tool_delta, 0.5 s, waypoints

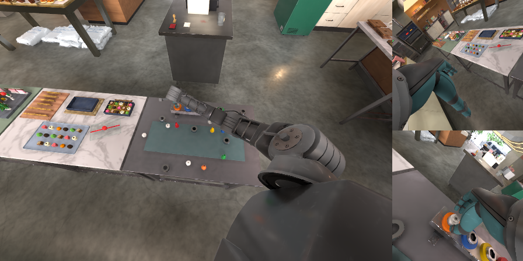R -139 725 607, 0 100 0, -8 0 100, 41, tips 15 19 125, 24 75 125, 6 75 125, -10 41 65. L -487 382 -119, 0 100 0, 86 0 -50, 96, tips 15 12 123, 21 -106 124, 4 -106 125, -13 -107 122. Base. Head -60 62. Camera 819, 0 88 47, 100 0 0

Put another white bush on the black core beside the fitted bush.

R575441494500500485501t500500500i500500500m500500500r500500500 L500500500 B500500500 E500500
